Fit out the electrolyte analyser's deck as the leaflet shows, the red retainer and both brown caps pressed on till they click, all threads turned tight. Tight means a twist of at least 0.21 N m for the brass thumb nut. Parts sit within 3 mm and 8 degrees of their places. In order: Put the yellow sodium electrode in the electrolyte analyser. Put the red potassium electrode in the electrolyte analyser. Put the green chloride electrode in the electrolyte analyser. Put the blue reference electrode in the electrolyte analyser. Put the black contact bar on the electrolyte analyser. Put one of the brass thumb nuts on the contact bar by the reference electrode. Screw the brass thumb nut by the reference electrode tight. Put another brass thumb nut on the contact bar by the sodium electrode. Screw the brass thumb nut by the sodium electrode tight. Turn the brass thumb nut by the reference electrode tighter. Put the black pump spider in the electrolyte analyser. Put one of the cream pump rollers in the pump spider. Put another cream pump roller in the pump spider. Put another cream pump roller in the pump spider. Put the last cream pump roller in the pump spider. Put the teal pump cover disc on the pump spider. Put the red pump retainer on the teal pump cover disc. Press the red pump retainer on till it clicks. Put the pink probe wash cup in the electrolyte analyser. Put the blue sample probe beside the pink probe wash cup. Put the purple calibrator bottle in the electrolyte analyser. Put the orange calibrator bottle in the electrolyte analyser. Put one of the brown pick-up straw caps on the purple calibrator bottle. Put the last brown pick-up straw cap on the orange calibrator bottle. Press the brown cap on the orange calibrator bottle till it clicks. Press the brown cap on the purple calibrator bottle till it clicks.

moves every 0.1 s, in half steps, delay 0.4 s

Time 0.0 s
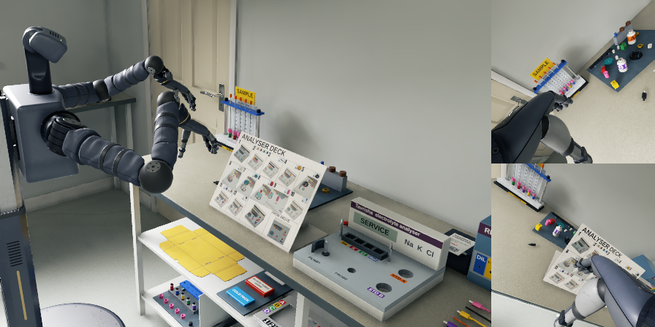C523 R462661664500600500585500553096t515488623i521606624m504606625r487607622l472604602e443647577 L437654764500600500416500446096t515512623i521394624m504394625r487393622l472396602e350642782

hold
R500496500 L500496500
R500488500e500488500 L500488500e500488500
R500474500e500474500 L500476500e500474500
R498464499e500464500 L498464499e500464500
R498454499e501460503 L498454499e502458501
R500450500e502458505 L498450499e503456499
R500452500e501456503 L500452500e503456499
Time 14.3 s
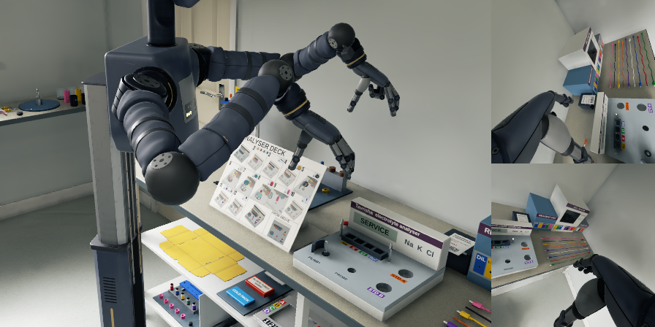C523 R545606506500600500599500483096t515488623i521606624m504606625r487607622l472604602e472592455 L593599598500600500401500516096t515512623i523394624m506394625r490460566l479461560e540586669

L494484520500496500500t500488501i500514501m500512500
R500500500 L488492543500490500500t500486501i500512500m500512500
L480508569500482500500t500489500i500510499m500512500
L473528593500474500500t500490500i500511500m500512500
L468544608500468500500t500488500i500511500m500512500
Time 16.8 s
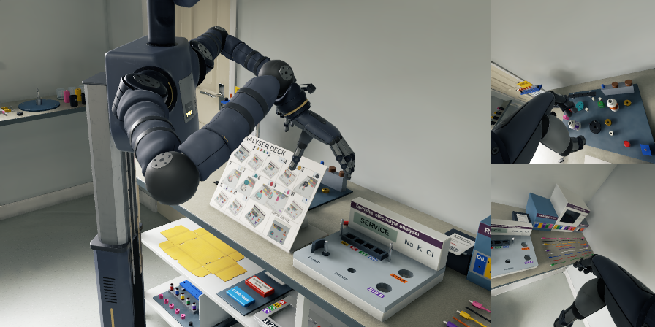C523 R545606506500600500599500483096t515488623i521606624m504606625r487607622l472604602e472591455 L542649704500600500477500403046t515483624i524423625m506423625r490460566l478461560e474573724

L414554587502460501500
L412554583500462500500
L416556578500466500500
L421556570502472501500
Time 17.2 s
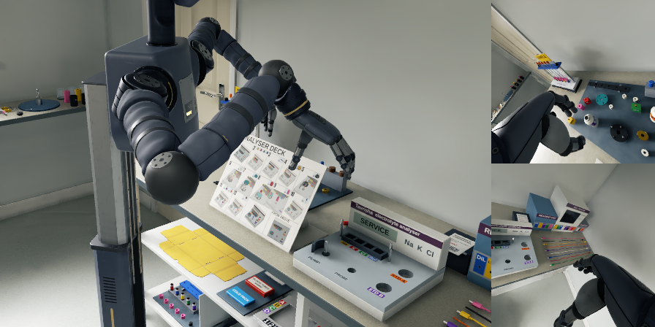C523 R545606507500600500599500483096t515488623i521606624m504606625r487607622l472604602e472591455 L525661724500600499511499401046t515483624i524423625m506423625r490460566l478461560e467566724

L439554555502480501500
L457548539500486500500
L475538519499492502500
L488526507
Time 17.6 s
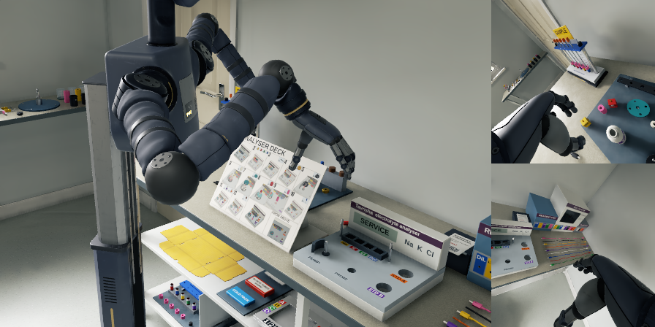C523 R545606506500600500599500483096t515488623i521606624m504606625r487607622l472604602e472591455 L507673742501600500539499408046t515483624i524423625m506422625r490460566l478461560e466563723

L496512502
hold
hold
hold
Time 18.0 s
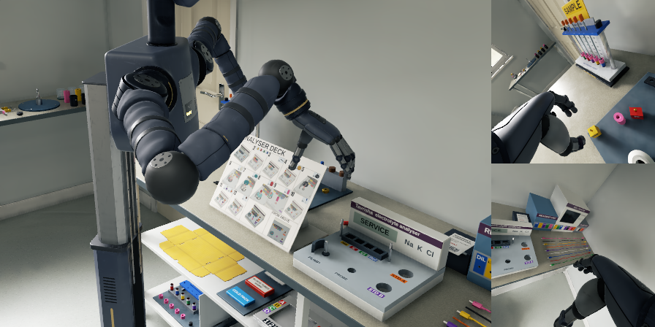C523 R545606507500600500599500483096t515488623i521606624m504606625r487607622l472604602e472591455 L497683751500600499549499413046t515483624i524423625m506422625r490460566l478461560e468567724

L500510500
L498524499
L496542499
L494554501
L496558499
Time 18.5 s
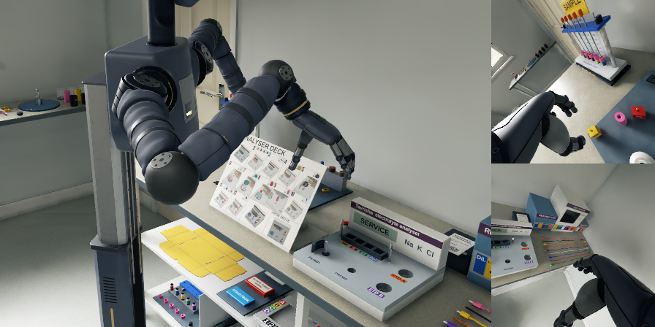C523 R545606506500600500599500483096t515488623i521606624m504606625r487607622l472604602e472591455 L496685751500600500549500413046t515483624i524423625m506422625r490460566l478461560e469568724

L496554499
L497540501
L497524501
L498510499
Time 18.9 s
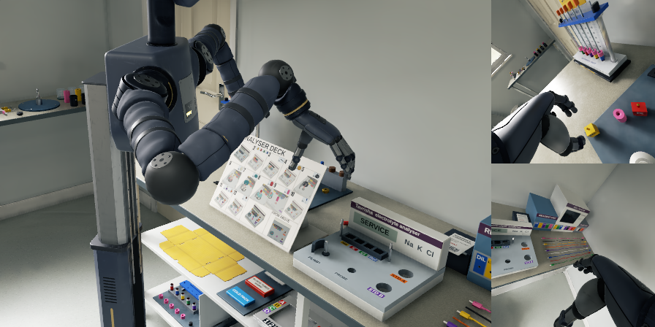C523 R545606506500600500599500483096t515488623i521606624m504606625r487607622l472604602e472591455 L495693751500600499549500413046t515483624i524423625m506422625r490460566l478461560e473574724

hold
L500500500
hold
L500502500t500494500i500504500m500504500
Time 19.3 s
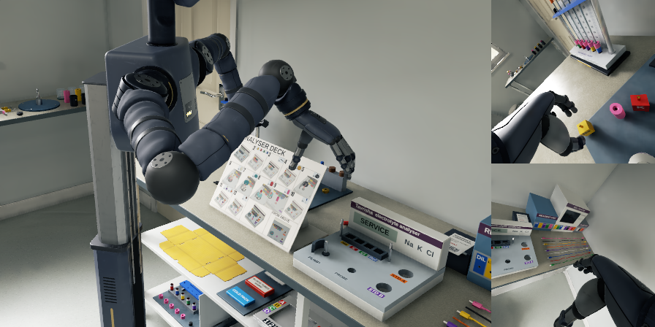C523 R545606507500600500599500483096t515488623i521606624m504606625r487607622l472604602e472591455 L495702751500600499549500413046t515483624i524423625m506422625r490460566l478461560e476581724

L500512500501500498500i500505500m500505500
L499524502t500494500m500505500
L499532502t500495500i500505500m500505500
L500532500t500496500i500504500m500505500
L500526500t500496500i500505500m500505500
